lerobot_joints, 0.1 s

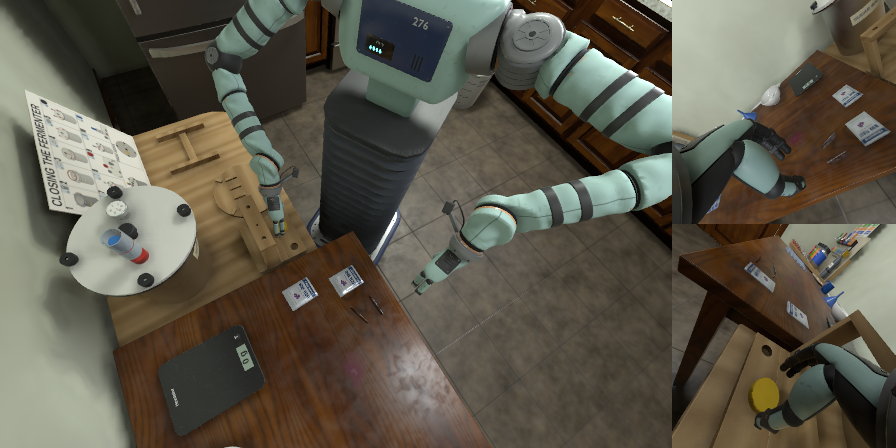R joints 33 44 -73 94 30 -39 52, 391 -135 11, -1 0 -100, 79 61 0, 60, tips 13 3 105, 18 75 106, 3 75 106. L joints 63 86 -89 125 49 -44 79, 411 289 223, 0 0 -100, -97 26 0, 32, tips 13 -17 104, 17 -61 105, 3 -62 105. Torso joints 356. Base. Camera 696 170 868, -41 -16 -90, -50 87 7
{"right_j1.pos": 32.9, "right_j2.pos": 44.3, "right_j3.pos": -73.2, "right_j4.pos": 94.2, "right_j5.pos": 30.3, "right_j6.pos": -38.7, "right_j7.pos": 51.8, "right_grip.pos": 74, "right_thumb_x.pos": 12.7, "right_thumb_y.pos": 2.7, "right_thumb_z.pos": 104.7, "right_index_x.pos": 17.5, "right_index_y.pos": 74.9, "right_index_z.pos": 105.8, "right_middle_x.pos": 3.2, "right_middle_y.pos": 75.4, "right_middle_z.pos": 105.6, "left_j1.pos": 63.1, "left_j2.pos": 86.4, "left_j3.pos": -88.8, "left_j4.pos": 125.2, "left_j5.pos": 48.5, "left_j6.pos": -44.1, "left_j7.pos": 78.8, "left_grip.pos": 40, "left_thumb_x.pos": 12.5, "left_thumb_y.pos": -16.7, "left_thumb_z.pos": 104.4, "left_index_x.pos": 17.5, "left_index_y.pos": -61.4, "left_index_z.pos": 105.1, "left_middle_x.pos": 3.3, "left_middle_y.pos": -62.1, "left_middle_z.pos": 105.4, "t1.pos": 356.3, "forward.pos": 0.0, "left.pos": 0.0, "turn_left.pos": 0.0}

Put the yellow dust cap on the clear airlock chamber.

{"right_j1.pos": 32.7, "right_j2.pos": 43.5, "right_j3.pos": -73.3, "right_j4.pos": 92.6, "right_j5.pos": 29.7, "right_j6.pos": -37.7, "right_j7.pos": 51.3, "right_grip.pos": 74, "right_thumb_x.pos": 12.8, "right_thumb_y.pos": 2.8, "right_thumb_z.pos": 104.7, "right_index_x.pos": 17.5, "right_index_y.pos": 75.1, "right_index_z.pos": 105.8, "right_middle_x.pos": 3.2, "right_middle_y.pos": 75.6, "right_middle_z.pos": 105.6, "left_j1.pos": 63.1, "left_j2.pos": 86.4, "left_j3.pos": -88.8, "left_j4.pos": 125.2, "left_j5.pos": 48.5, "left_j6.pos": -44.1, "left_j7.pos": 78.8, "left_grip.pos": 41, "left_thumb_x.pos": 12.5, "left_thumb_y.pos": -16.4, "left_thumb_z.pos": 103.7, "left_index_x.pos": 17.4, "left_index_y.pos": -61.3, "left_index_z.pos": 105.0, "left_middle_x.pos": 3.3, "left_middle_y.pos": -62.3, "left_middle_z.pos": 105.4, "t1.pos": 356.3, "forward.pos": 0.2, "left.pos": 0.1, "turn_left.pos": 0.0}
